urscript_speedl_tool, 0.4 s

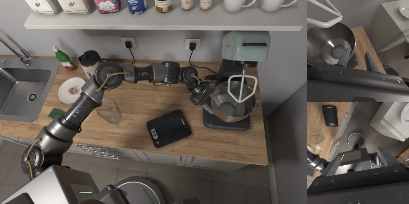R -66 367 -50, 0 100 0, 61 0 -80, 110. L 182 810 360, 60 69 -41, -62 7 -78, 45. Camera 1956, -11 89 44, 99 12 0

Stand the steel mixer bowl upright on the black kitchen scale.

speedl(in_tool([0.000, 0.000, 0.000, 0.00, 0.00, 0.00]), a=5) # right
rq_move(0) # right
speedl(in_tool([-0.004, -0.004, 0.007, 0.03, -0.02, -0.02]), a=5) # left
rq_move(151) # left
